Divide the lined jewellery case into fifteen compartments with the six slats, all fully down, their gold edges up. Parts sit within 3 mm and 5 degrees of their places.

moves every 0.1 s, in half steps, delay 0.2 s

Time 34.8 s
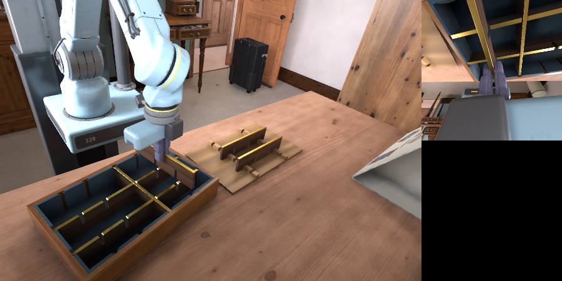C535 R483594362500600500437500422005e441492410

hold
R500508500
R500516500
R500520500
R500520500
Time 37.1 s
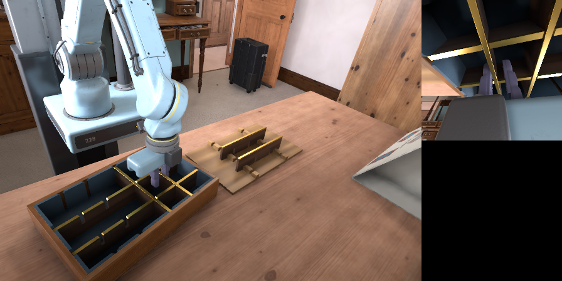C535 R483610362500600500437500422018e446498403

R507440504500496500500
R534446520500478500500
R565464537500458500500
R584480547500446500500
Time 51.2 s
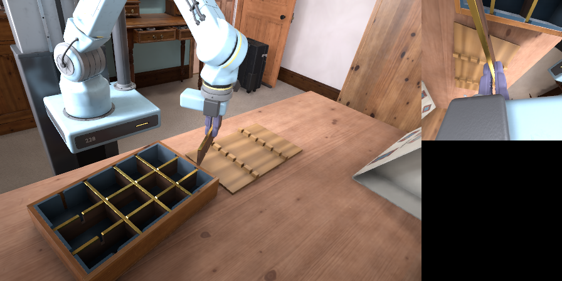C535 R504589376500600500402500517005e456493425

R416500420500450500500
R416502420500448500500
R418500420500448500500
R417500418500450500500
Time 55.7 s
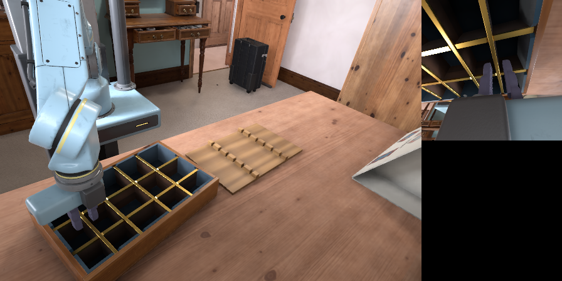C535 R455602328500600500437500422018e431501390

R491414521500500500540
R486428526502500500540
R490444525502500500540
R492460518500500500529
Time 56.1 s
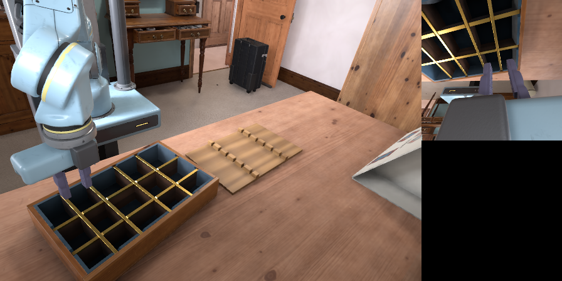C535 R454584332500600500437500422037e427493399

R496482509
hold
hold
hold
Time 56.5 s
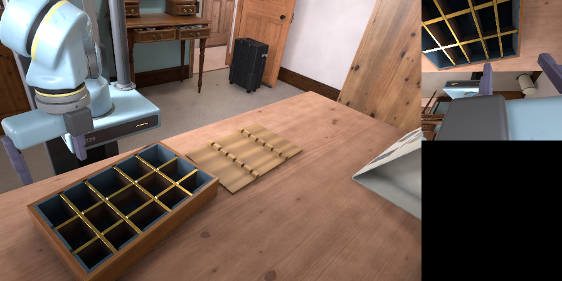C535 R452576335500600500437500422072e425490403

hold
hold
hold
hold
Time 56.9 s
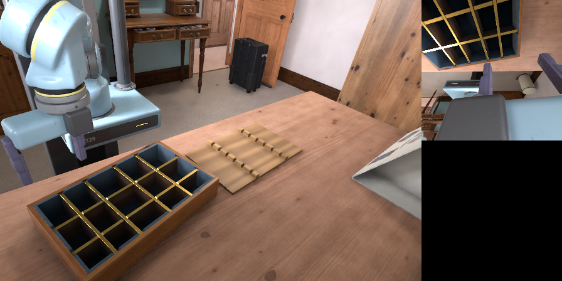C535 R452577335500600500437500422072e425490403

hold
hold
hold
hold
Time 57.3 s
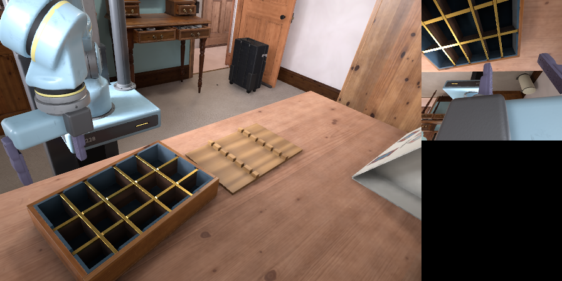C535 R452577335500600500437500422072e425490403

done
